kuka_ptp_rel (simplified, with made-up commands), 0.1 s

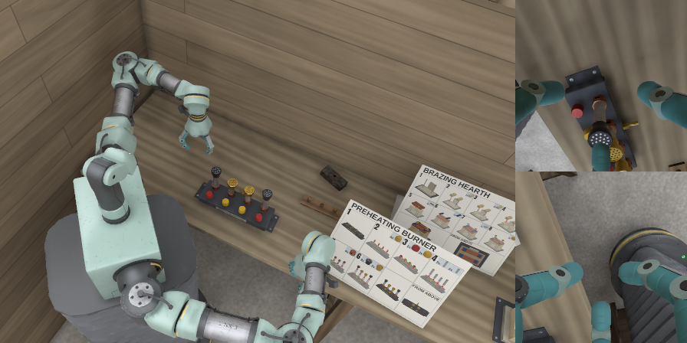R joints 94 41 -96 98 -120 104 24, 515 -219 991, -1 0 -100, -100 1 1, 36, tips 0 -26 146, 23 13 146, -23 13 147. L joints 119 75 -106 133 -115 114 74, 335 346 1070, 2 -1 -100, 58 82 1, 70, tips 0 43 147, 37 -21 147, -37 -22 146. Torso joints 405. Base. Camera 97 -568 2232, 28 51 -81, 93 -35 10

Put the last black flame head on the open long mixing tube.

R: GRIP(36.5)
L: PTP_REL {A1 0.36, A2 0.79, A3 0.00, A4 -0.07, A5 -0.42, A6 0.83, A7 -1.20}
L: GRIP(70.2)
